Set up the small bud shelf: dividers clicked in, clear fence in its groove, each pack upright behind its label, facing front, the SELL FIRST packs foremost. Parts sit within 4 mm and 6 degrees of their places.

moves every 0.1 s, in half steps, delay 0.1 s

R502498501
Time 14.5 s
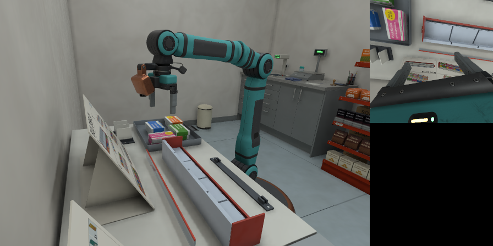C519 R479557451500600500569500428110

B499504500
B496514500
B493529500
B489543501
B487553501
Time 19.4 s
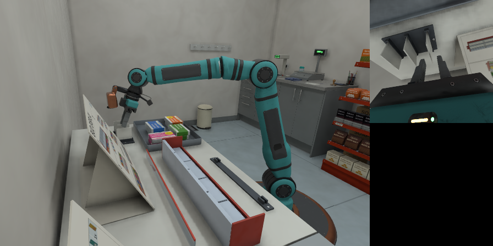C519 R429590498467593486539500408030

R504494500
hold
hold
hold
R504518498
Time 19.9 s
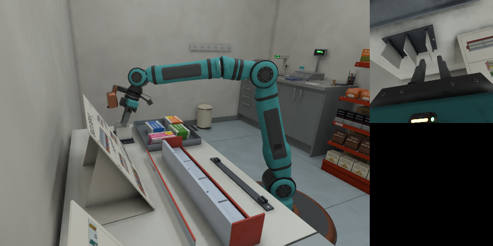C519 R429590498467593486539500408030

R502540497
R502554497
R501550498
R503530499
hold
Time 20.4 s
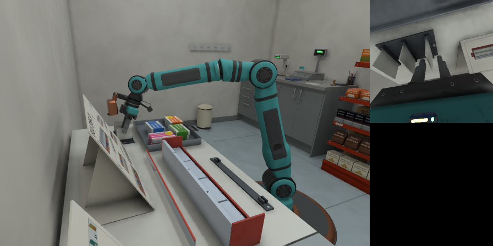C519 R429599498467593486539500408030

hold
R503498499500500500470
hold
hold
hold
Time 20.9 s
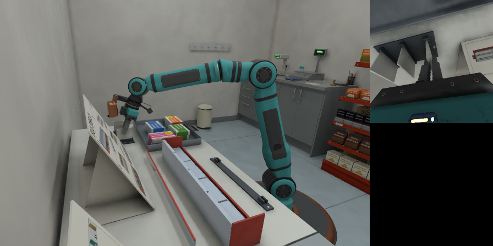C519 R429600498468594486539500408003

hold
hold
R503474502
R507450497
R520426479
R538422455
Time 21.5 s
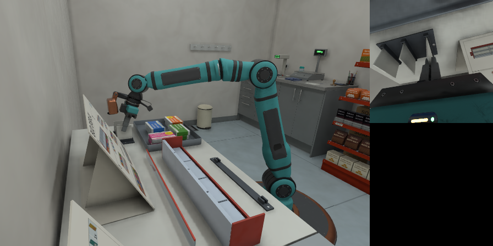C519 R429595497468594486539500408002

R559432428
R574448412
R583460401
R584468399
R585468397
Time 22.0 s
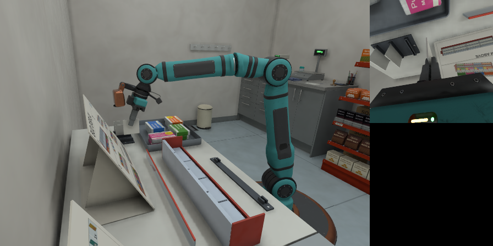C519 R443583480467593486539500408002

R585470397
R587472398
R587476398
R587476398
R586478395
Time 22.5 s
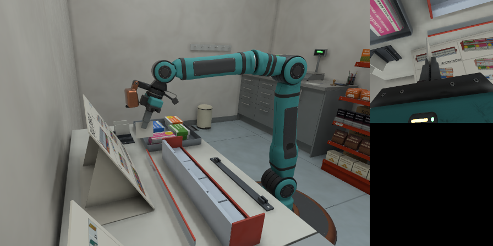C519 R461578457467593486539500408002

R586480395
R586482395
R588484396
R586486395
R586488395
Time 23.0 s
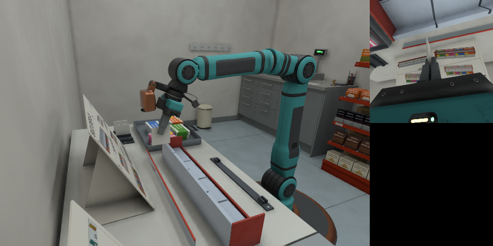C519 R480574433467593486539500408002

R586490395
R586492395
R586494395
R586496395
R586498395
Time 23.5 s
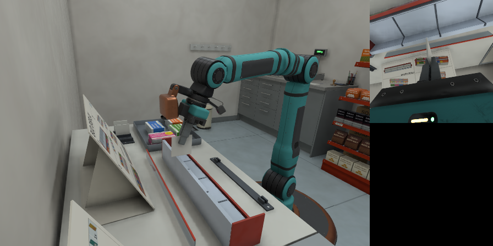C519 R499572410467593487539500408002

R588502396
R585504397
R583508401
R577512406
R557524432
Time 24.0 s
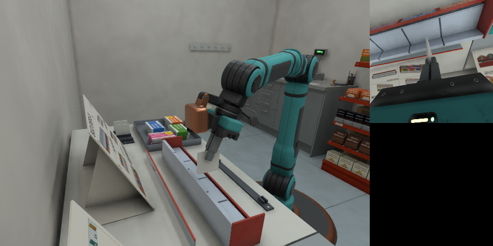C519 R518574386467593486539500408002

R533532461
R513526487
hold
hold
hold
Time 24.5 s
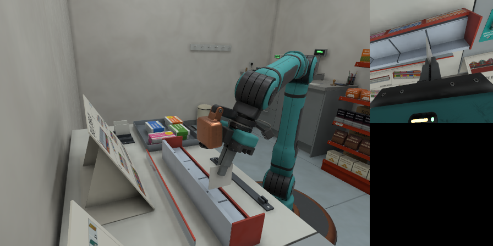C519 R524579379467594486539500408002

hold
hold
R498498503
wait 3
R501510503
R501526503
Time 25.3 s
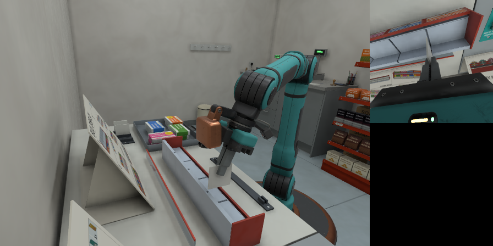C519 R523579379467594486539500408002

R501538503
R501542503
R501538503
R497534501
R497528501
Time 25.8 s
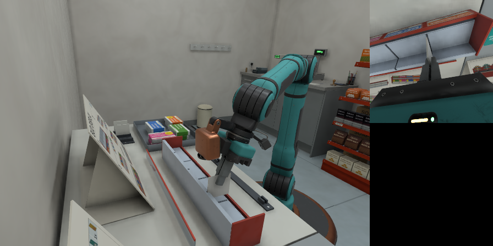C519 R523587379467594486539500408002

R496526500
R499524502
R501524503
R502522501
R502520501
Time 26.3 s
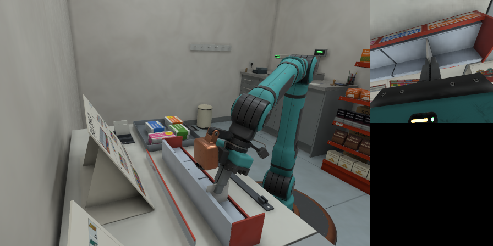C519 R523594379467593486539500408002

R501516503
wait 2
R501506503502500501524
R501500503
R501496503
R502486504
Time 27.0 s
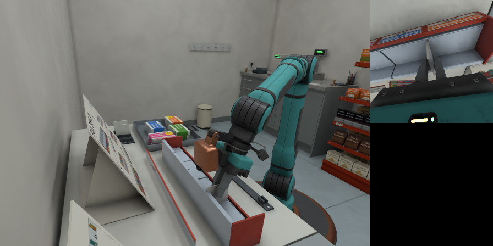C519 R522595379467593486539500408026

R503470502
R499454506498500499504
R481440528
R459442557500500500500
R438452584
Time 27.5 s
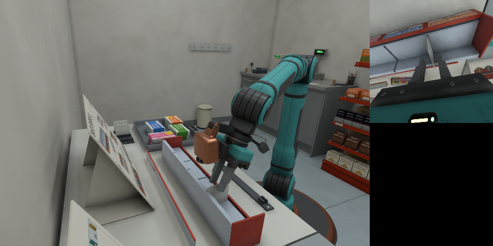C519 R522588380467594486539500408030

R427468598
R422478607
R419484608
R421484609
R421486609
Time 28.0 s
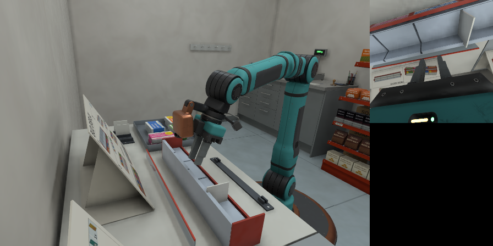C519 R506581401468594486539500408030

R421488609
R419490608
R419494608
R419494608
R421496609
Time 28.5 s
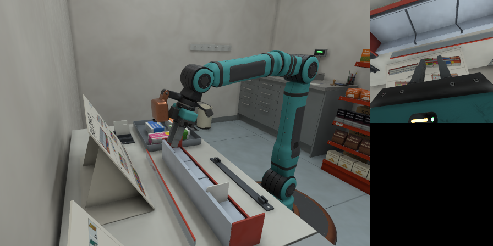C519 R488579425468594486539500408030

R421496609
R421500609
R419500608
R420502606
R420504606
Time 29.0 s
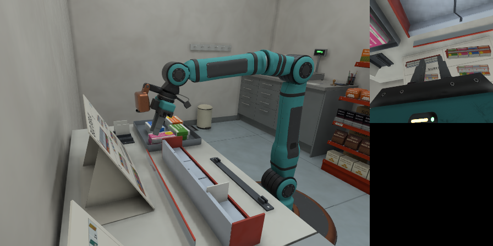C519 R470578450468593486539500408030

R422504607
R422506607
R422506607
R420508606
R420510606
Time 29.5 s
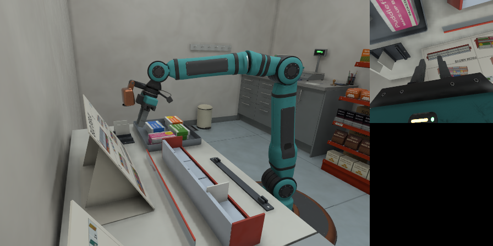C519 R452580474468594486539500408030

R421514604
R423516605
R423516605
R424518604
R431520596
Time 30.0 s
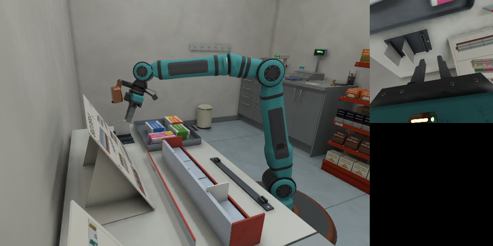C519 R433584498468594486539500408030

R451528571
R473532542
R491524515
hold
hold
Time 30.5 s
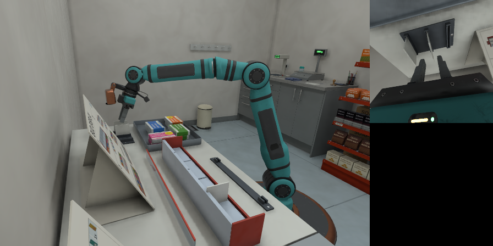C519 R423590512467594486539500408030

hold
hold
hold
R504496498
hold
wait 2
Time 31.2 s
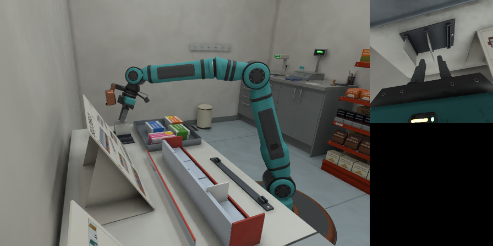C519 R423590512467593486539500408030

R504518498
R504538498
R504552498
R503546499
R503530499
hold
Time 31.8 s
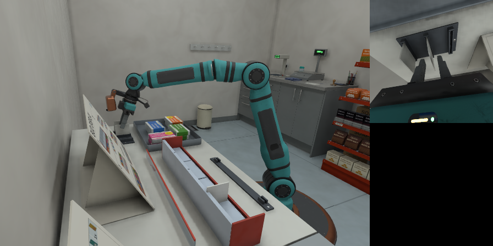C519 R423598511467593486539500408030

hold
R504496500500500500470
hold
hold
hold
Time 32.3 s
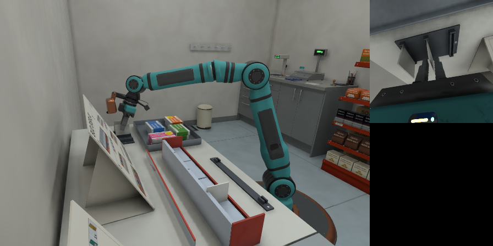C519 R423600511467594486539500408005

hold
hold
R503476499
R505452496
R519428481
R536420459
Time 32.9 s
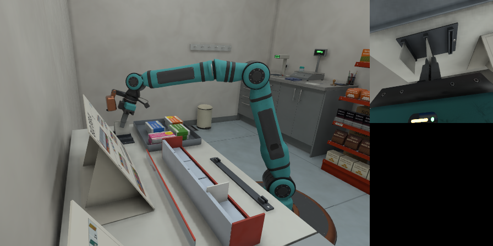C519 R423596511467594486539500408002

R559428433
R576444417
R583458408
R585464404
R587466403
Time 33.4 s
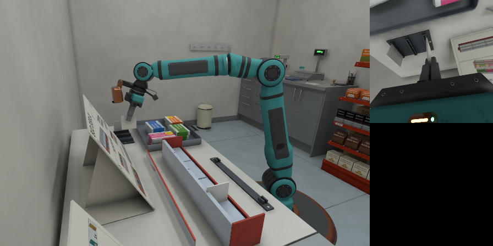C519 R437583495467593487539501408002

R587470403
R587472403
R588474404
R589476402
R589478402
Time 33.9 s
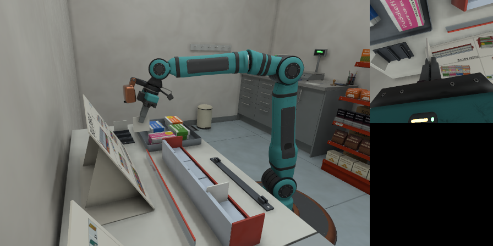C519 R456577473467593487539501408002

R588480401
R588482401
R589484399
R589488399
R589488399
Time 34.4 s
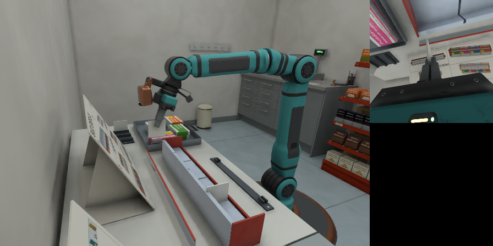C519 R475573450467593487539501408002

R588492401
R589494402
R588498401
R589500399
R588502401
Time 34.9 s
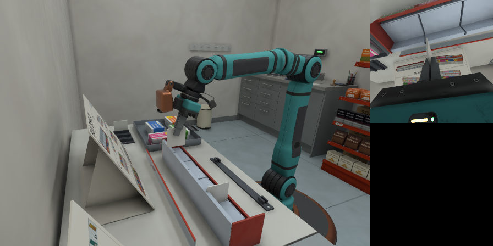C519 R494573428467593487539501408002

R585506404
R579512412
R557524436
R532532463
R513526487
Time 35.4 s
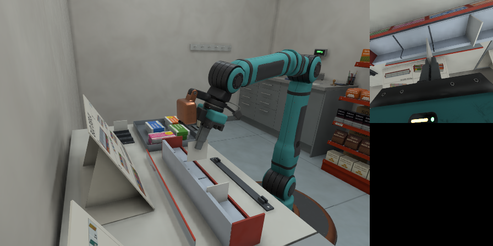C519 R511576409467593487539501408002

hold
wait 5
R501498503
hold
hold
hold
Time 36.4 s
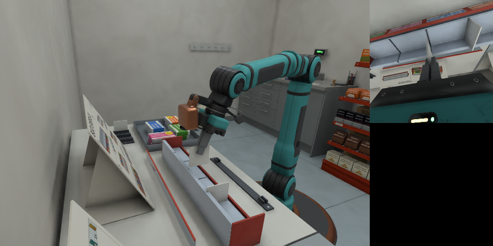C519 R511579408467594486539500408002

R499512502
R499526502
R499540502
R502542501
R502540501
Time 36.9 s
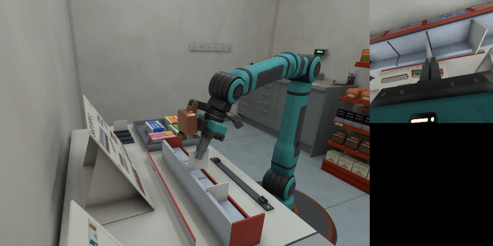C519 R511584408467594486539500408002

R498532499
R497528501
R497526501
R499524502
R500524500
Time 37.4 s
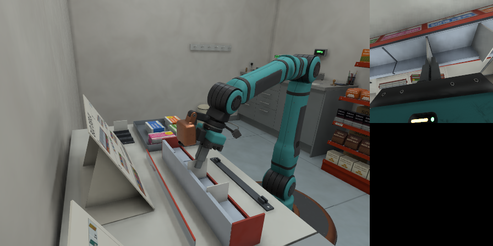C519 R511591408467593486539500408002

R500522500
R500522500
hold
R499516502
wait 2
R499508502500500500524
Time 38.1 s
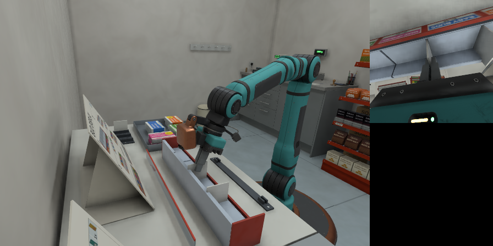C519 R511594408467593486539500408002

R499500502
R502490501
R505482503
R503472502
R499456506500500500504
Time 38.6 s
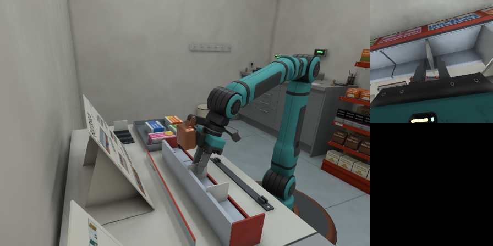C519 R511594408467593486539500408026

R482442526
R462440552
R439452578
R425466593
R420478601
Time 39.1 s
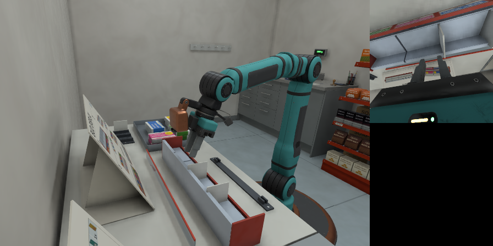C519 R503583417468594486539500408030

R419482603
R419484603
R419486603
R419488603
R419490603
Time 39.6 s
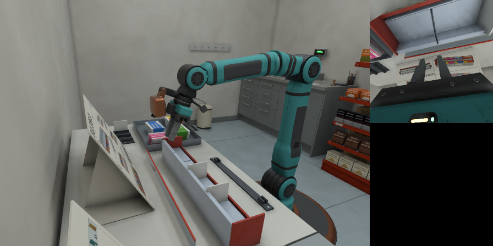C519 R485579440468594486539499408030

R418494605
R419496603
R419496603
R419498603
R419500603
